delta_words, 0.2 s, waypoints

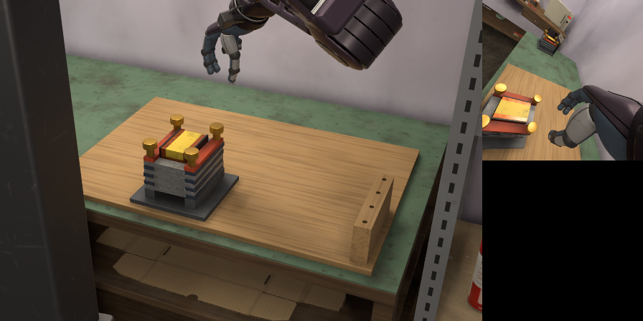R -27 464 1083, 0 100 0, -64 1 77, 36, tips 13 15 104, 20 64 106, 6 64 105, -8 34 56, -18 32 50. Base. Camera 700, 1 51 86, 100 -1 0

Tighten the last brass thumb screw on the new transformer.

R left 18 down 17 away 6 ccw 17 tipleft 1 open 1t499499500i500500499m500500500r500500500l500500500
